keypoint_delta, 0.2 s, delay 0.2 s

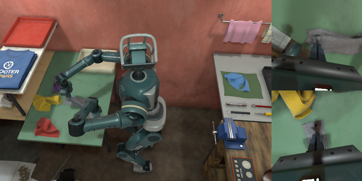R -528 1423 1055, 0 100 1, 20 -1 98, 3. L -294 1423 855, -1 100 0, -40 0 92, 3. Base. Camera 2274, -1 79 61, 100 1 0

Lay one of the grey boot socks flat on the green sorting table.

R494508496501500504499500496 L494509496502499497498499505 B500500500
